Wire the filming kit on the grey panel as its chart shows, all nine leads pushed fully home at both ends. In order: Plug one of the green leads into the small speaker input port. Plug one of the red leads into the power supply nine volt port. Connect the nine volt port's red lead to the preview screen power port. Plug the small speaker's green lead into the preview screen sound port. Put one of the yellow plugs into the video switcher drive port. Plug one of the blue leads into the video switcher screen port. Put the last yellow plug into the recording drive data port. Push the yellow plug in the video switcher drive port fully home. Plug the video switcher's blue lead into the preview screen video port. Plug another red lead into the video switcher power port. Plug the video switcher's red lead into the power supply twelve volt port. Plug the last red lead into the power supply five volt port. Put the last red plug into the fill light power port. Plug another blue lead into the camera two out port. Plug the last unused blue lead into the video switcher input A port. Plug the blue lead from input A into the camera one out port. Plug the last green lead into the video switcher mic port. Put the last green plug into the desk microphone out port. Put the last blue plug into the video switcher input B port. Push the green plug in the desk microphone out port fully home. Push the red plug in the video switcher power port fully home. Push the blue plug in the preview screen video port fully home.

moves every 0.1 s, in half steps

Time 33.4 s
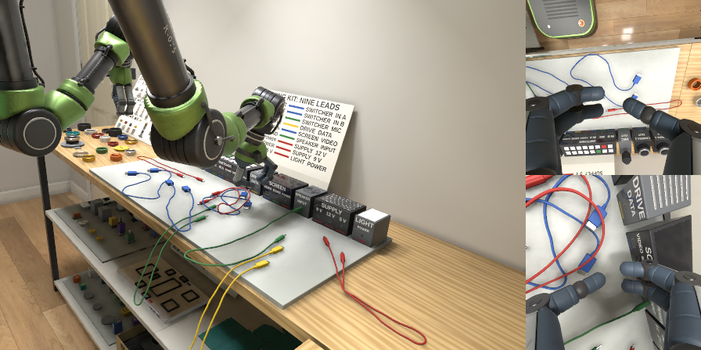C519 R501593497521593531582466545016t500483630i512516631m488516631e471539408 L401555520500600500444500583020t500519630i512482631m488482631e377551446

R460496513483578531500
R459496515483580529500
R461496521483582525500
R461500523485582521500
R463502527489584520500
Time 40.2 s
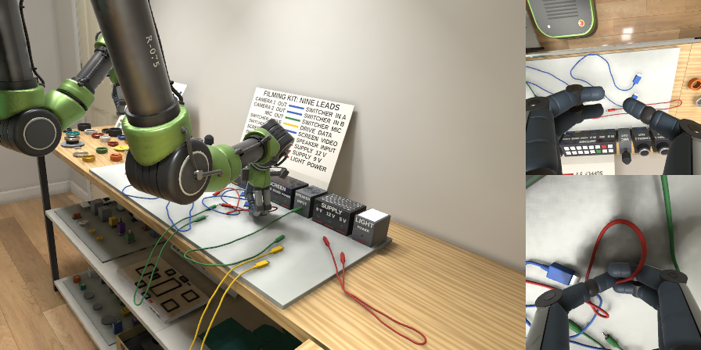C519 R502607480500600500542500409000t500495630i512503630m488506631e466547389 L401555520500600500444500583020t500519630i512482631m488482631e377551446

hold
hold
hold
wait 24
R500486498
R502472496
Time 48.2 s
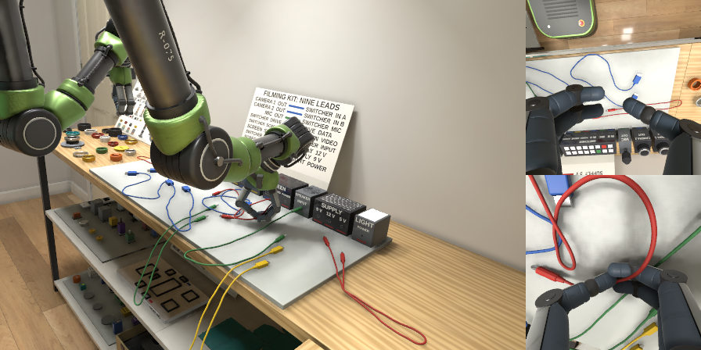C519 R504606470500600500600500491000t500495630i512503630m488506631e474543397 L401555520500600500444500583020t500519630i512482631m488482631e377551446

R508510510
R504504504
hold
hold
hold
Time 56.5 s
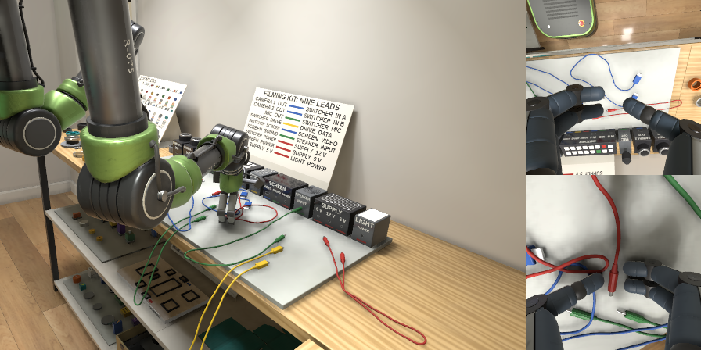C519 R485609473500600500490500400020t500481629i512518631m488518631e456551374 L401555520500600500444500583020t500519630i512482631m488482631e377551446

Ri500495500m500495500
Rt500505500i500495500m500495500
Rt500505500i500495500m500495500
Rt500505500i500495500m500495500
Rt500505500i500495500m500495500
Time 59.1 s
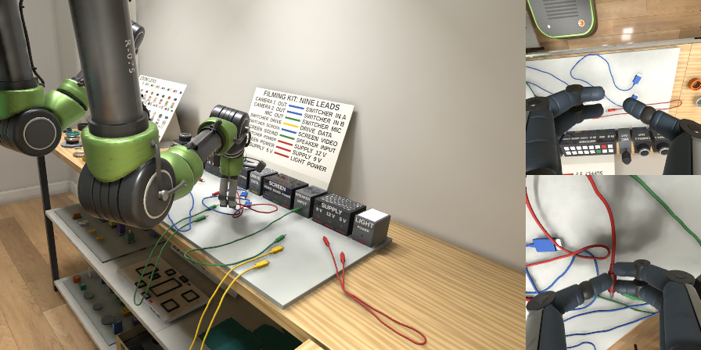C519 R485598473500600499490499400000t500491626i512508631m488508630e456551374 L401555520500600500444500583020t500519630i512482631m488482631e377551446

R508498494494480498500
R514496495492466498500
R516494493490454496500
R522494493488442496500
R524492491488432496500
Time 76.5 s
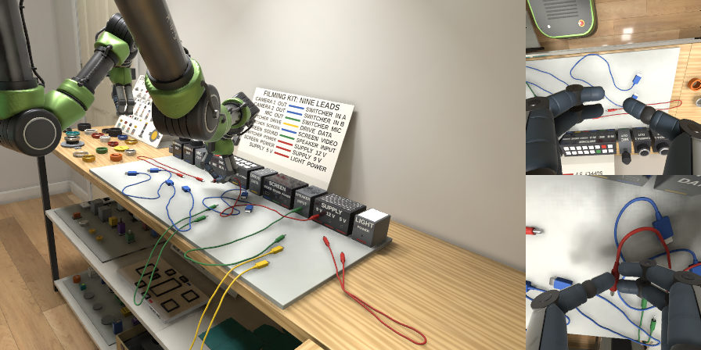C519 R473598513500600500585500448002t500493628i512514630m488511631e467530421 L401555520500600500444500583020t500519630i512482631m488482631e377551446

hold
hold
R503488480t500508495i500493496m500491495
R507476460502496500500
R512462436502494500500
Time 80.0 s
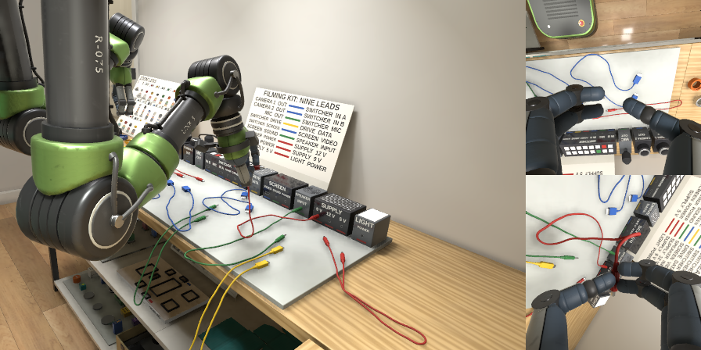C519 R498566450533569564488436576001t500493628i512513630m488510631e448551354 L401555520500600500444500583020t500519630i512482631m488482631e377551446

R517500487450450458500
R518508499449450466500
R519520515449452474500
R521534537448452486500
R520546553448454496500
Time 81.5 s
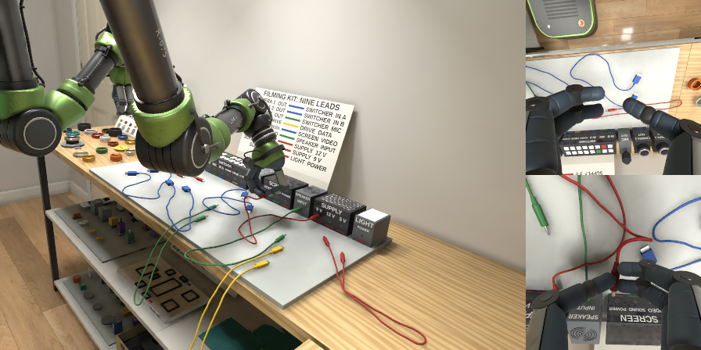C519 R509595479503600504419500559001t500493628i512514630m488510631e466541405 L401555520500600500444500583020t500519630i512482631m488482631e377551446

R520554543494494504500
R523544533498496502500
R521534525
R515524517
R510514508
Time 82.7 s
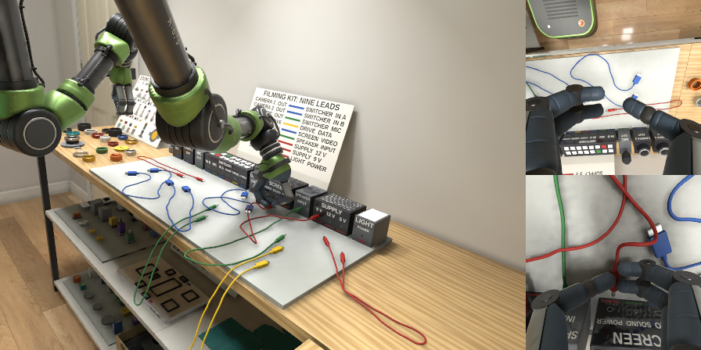C519 R513605487502600501417501556001t500493628i512513630m488510631e470533416 L401555520500600500444500583020t500519630i512482631m488482631e377551446

R512498510500506502500
R517500515500506502500
R521498519500504502500t500511494i500486490m500485489
R521498517
R517496515
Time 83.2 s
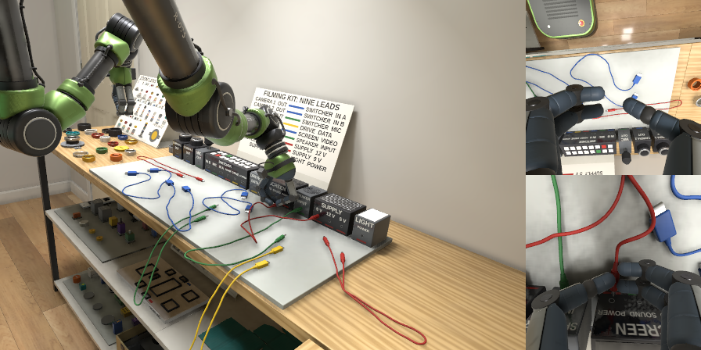C519 R517605491500600500419500559001t500493628i512513630m488510631e473529421 L401555520500600500444500583020t500519630i512482631m488482631e377551446

R514498509
R510498506
R508498504
R508496506
R508496506
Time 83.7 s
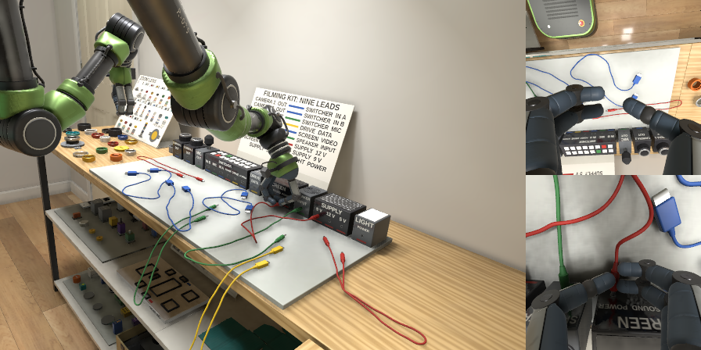C519 R519605492500600500419500559001t500493628i512513630m488510631e475526424 L401555520500600500444500583020t500519630i512482631m488482631e377551446

R508496506
hold
hold
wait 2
R506494504
R508492508
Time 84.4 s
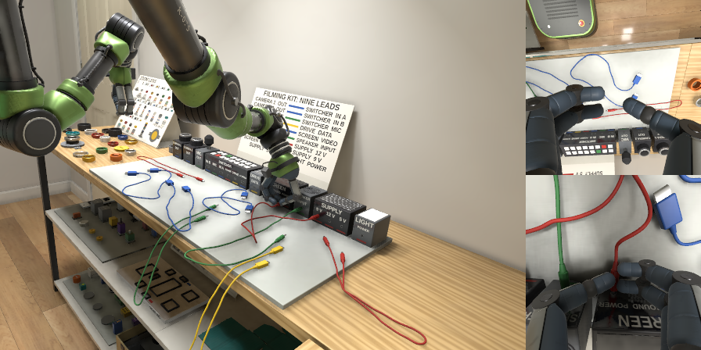C519 R519605493500600500419500559001t500493628i512513630m488510631e475525425 L401555520500600500444500583020t500519630i512482631m488482631e377551446

R512492510
R514492513
R514492513
R515492515
R515494517t500514488i500489494m500486491
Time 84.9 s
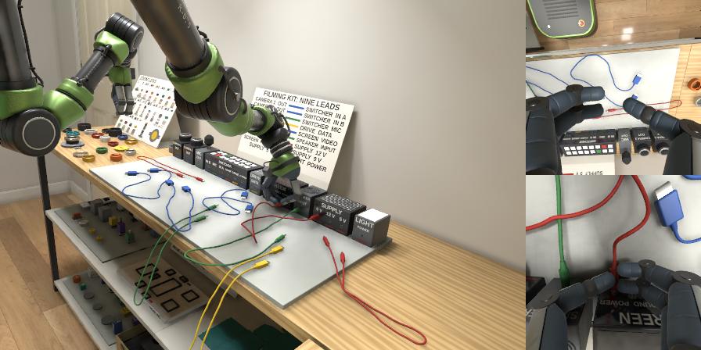C519 R520605493500600500419500559001t500493628i512513629m488510631e476522427 L401555520500600500444500583020t500519630i512482631m488482631e377551446

R517494519
hold
R512492512
R504494506
R498494498
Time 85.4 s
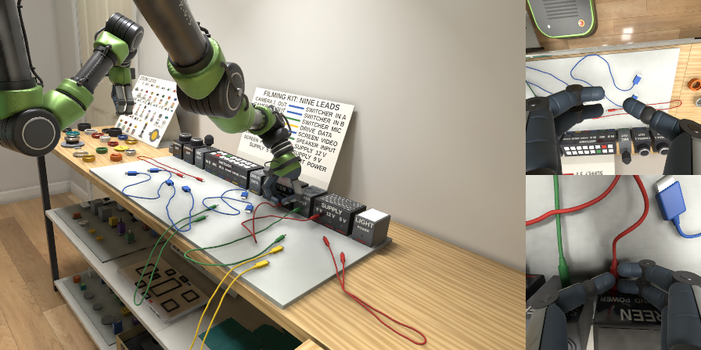C519 R521605494501600500420500560001t500493628i512513629m488511631e477521428 L401555520500600500444500583020t500519630i512482631m488482631e377551446

R494496494
R492496492
hold
R492496494
R492496494
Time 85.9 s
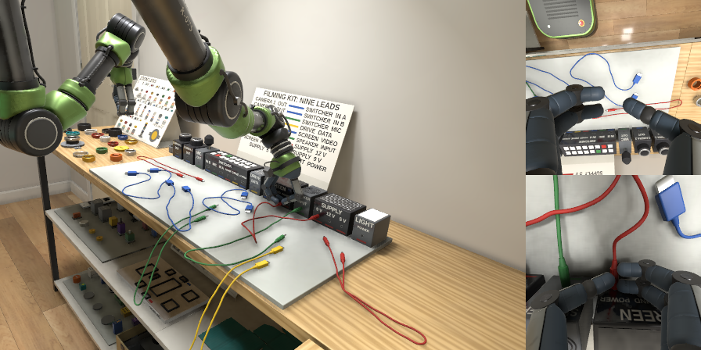C519 R520605494501600501420500560002t500493628i512513629m488511631e476524426 L402555521500600500444500583020t500519630i512482631m488482631e377551446

hold
hold
hold
hold
R494498496t500508495i500494497m500493496
R496498496t500501500i500499500m500499500
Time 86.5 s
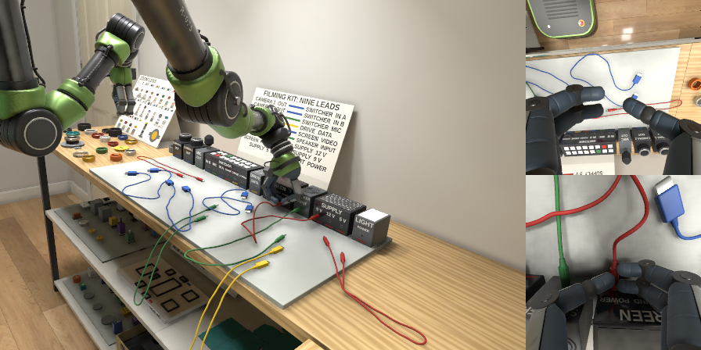C519 R520605494500600501419500559002t500493628i512513630m488511631e476524426 L401555520500600500444500583020t500519630i512482631m488482631e377551446

Rt500498500i500502500m500501500
Rt500497500i500503500m500503500
R498500498500500500500t500496500i500505500m500505500
Rt500492500i500505500m500506499
Rt500492501i500502501
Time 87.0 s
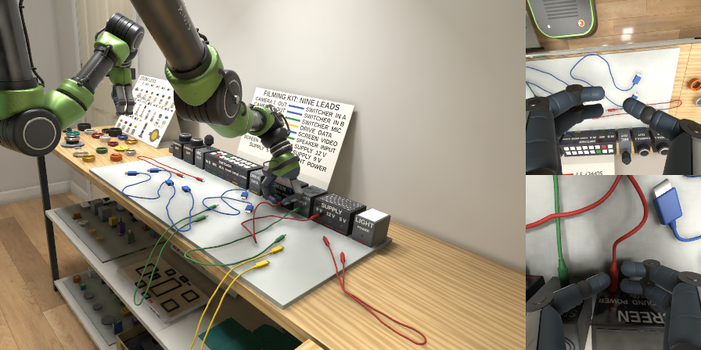C519 R520605494500600501419500559013t500486628i512518630m488516631e476524426 L401555520500600500444500583020t500519630i512482631m488482631e377551446

Ri500500501
Rt500497501m500501500
hold
R500498496t500499501
Rt500499501
hold
R502498496
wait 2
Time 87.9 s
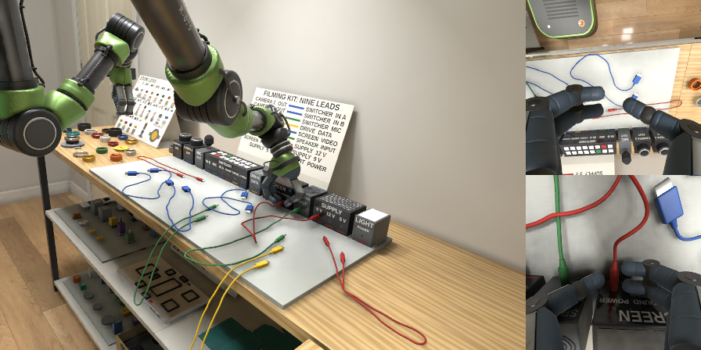C519 R520605494501600501419500559019t500481630i512517631m488517630e476524426 L401555520500600500444500583020t500519630i512482631m488482631e377551446

R498502494500508500500
R494504492500514500500
R492508492500520502500
R492508492500522502500t500501500
R494506494
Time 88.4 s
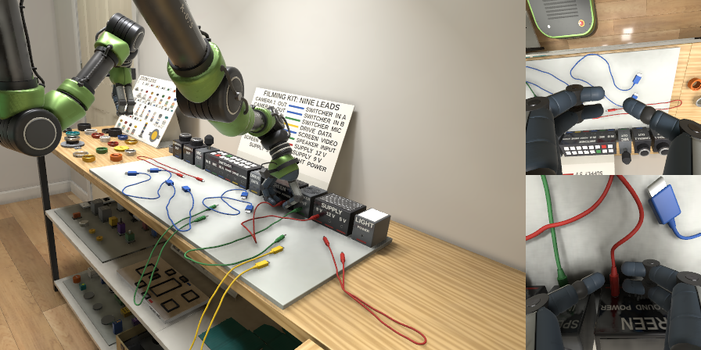C519 R519606493500600500426500567018t500482630i512517631m488517630e476522427 L401555520500600500444500583020t500519630i512482631m488482631e377551446

hold
R498500496500504500500
hold
hold
hold
Rt500505500i500496500m500496500
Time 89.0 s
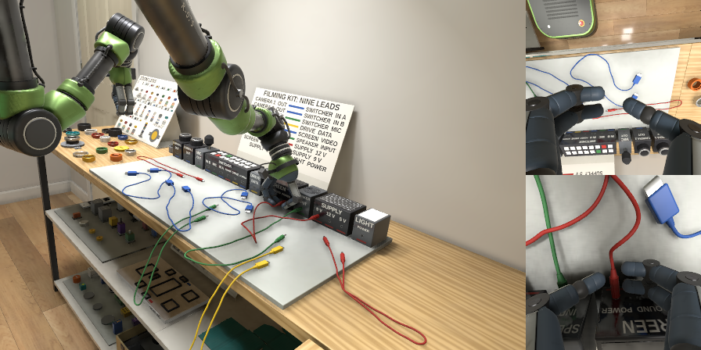C519 R519606492500600500428500569018t500482630i512517631m488517630e477521428 L401555520500600500444500583020t500519630i512482631m488482631e377551446

Ri500495500m500495500
Rt500506500i500495500m500495500
Rt500506500i500495500m500495500
Rt500506500i500495500m500495500
Rt500500499i500495500m500500499
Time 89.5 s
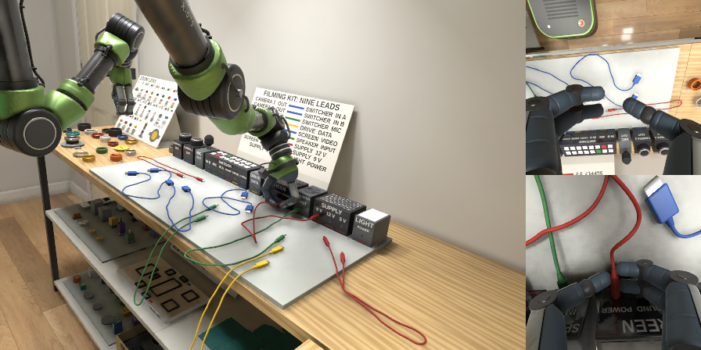C519 R519606493500600500428500569005t500489631i512511631m488512632e477521428 L401555520500600500444500583020t500519630i512482631m488482631e377551446

Rt500505497i500496498m500496498
Rt500512492i500492495m500491495
Rt500518487i500488492m500486493
Rt500518486i500487492m500486492
hold
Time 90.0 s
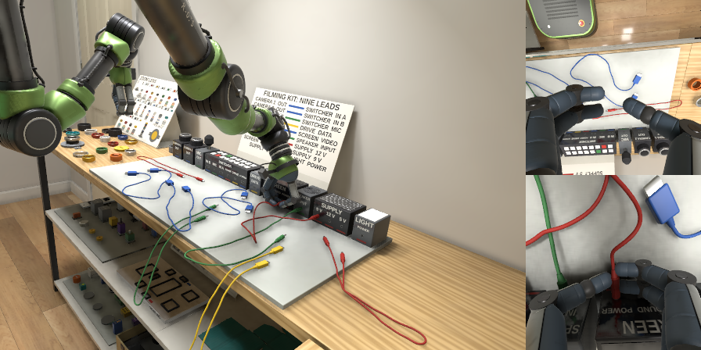C519 R519607492500600500428500569003t500491629i512510630m488511630e477521428 L401555520500600500444500583020t500519630i512482631m488482631e377551446

R498496498
R498494498t500517488
R500492502
R504492504
R506492506500500500500
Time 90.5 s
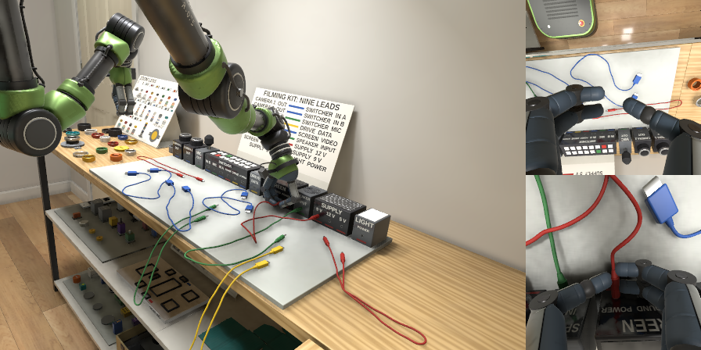C519 R519606493500600500428500569002t500491629i512510630m488511630e477521429 L401555520500600500444500583020t500519630i512482631m488482631e377551446

R508492508
R512492510
R514492513
R514494513
R515492515
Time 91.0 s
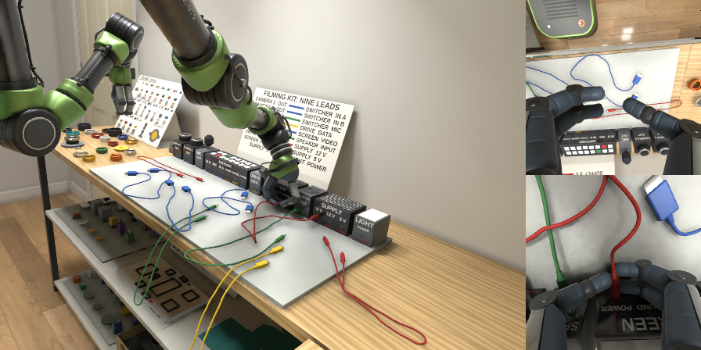C519 R519606493499600499428500569002t500491629i512510630m488511630e478517432 L401555520500600500444500583020t500519630i512482631m488482631e377551446

hold
R514492513
R508492506
R500494500
R496494496
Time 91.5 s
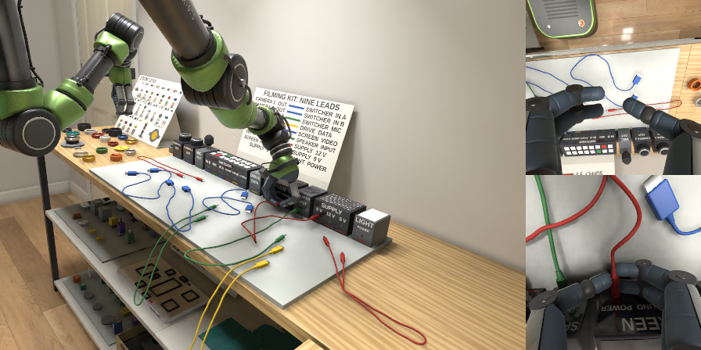C519 R519606493500600500428500569003t500491629i512510630m488511630e478517432 L401555520500600500444500583020t500519630i512482631m488482631e377551446

R494494494
hold
hold
hold
R496496496
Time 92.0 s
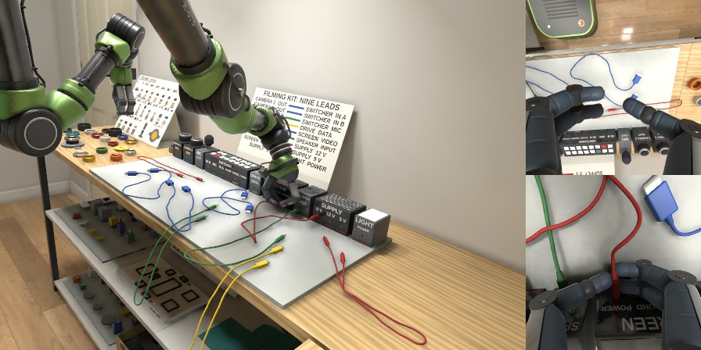C519 R519606493500600500428500569003t500491629i512510630m488511631e477521429 L401555520500600500444500583020t500519630i512482631m488482631e377551446

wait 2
R498496496
R498496498t500511492i500492495m500491495
Rt500500497i500500498m500499498
Rt500492500i500506500m500505500
Rt500491501i500507501m500506500
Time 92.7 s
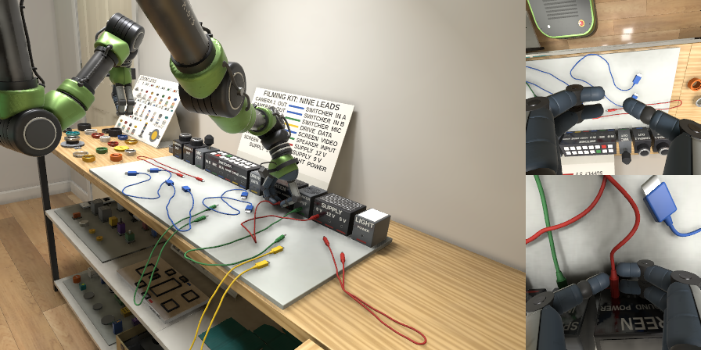C519 R519606493500600500428500569010t500486628i512513630m488514630e477520429 L401555520500600500444500583020t500519630i512482631m488482631e377551446

Rt500492501i500507501m500506500
Rt500497501i500503500m500503500
Ri500501500m500501500
Rt500501500m500499500
hold
R500496496
R496484492
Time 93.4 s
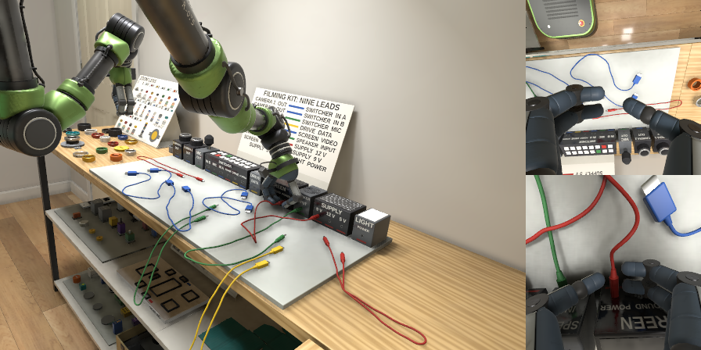C519 R519606493500600500428500569018t500482629i512517631m488517630e477520429 L401555520500600500444500583020t500519630i512482631m488482631e377551446

R490470488
R479458475
R467452465
R456454454
R450462448
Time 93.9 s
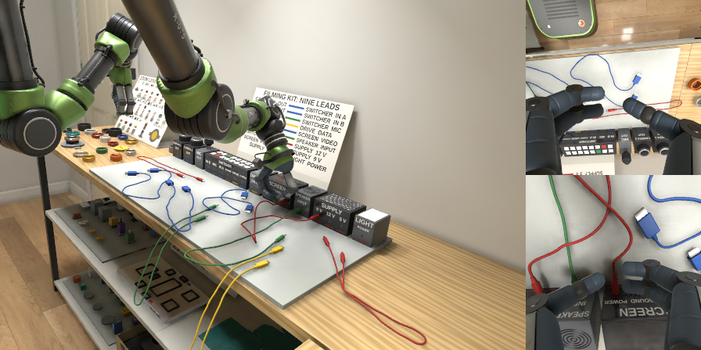C519 R514598488500600500428500569018t500482629i512517631m488517630e473530421 L401555520500600500444500583020t500519630i512482631m488482631e377551446

R450474448
R454484450
R461490459
R469494467
hold
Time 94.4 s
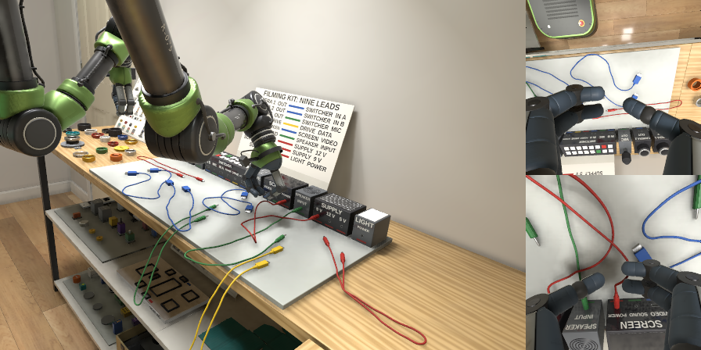C519 R506595480500600500428500569018t500482629i512517631m488517630e467538410 L401555520500600500444500583020t500519630i512482631m488482631e377551446

R488498488
hold
hold
hold
R500498498
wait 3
R500498500
hold
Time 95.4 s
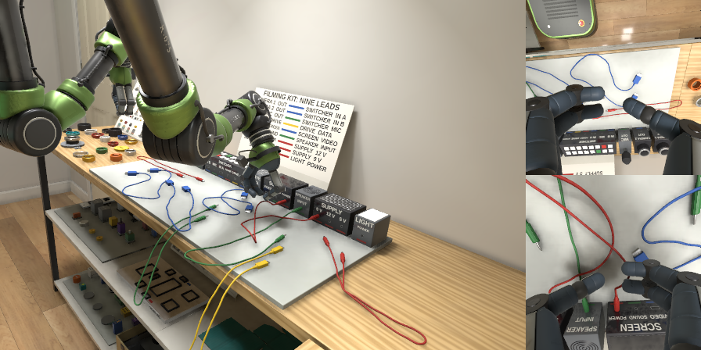C519 R505595479500600500428500569018t500482629i512517631m488517630e466539409 L401555520500600500444500583020t500519630i512482631m488482631e377551446

hold
hold
hold
B500505500
B500515500
B500526499
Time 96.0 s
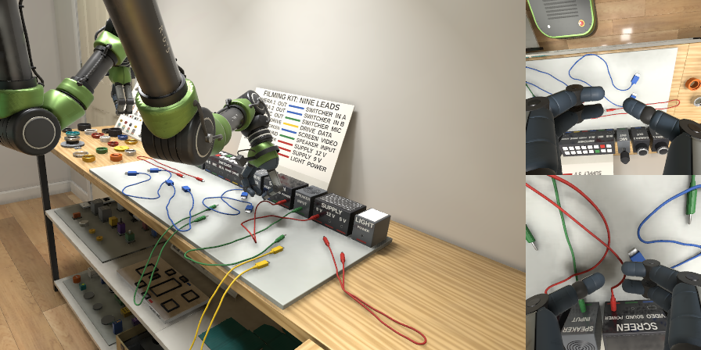C519 R503595481499600500428499569018t500482629i512517631m488517630e465539411 L400554522499600500444500583020t500519630i512482631m488482631e375551448

B500537499
B500546500
B500554500
B500559499
B500562499
